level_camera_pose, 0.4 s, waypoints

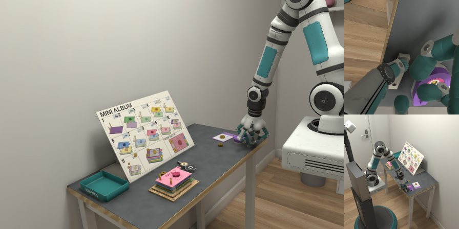R 326 517 1167, -7 98 18, -21 -19 96, 20, tips 0 1 146, 26 -9 108, 16 21 108, -16 22 108, -25 -9 108. Base. Camera 1339, -2 29 96, 100 7 0
R582629542493598518479481596020t500500500i500500500m500500500r500500500l500500500 B500500500

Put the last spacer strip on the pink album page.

R576630533495599512479487597029t500484507r500500501l500500501
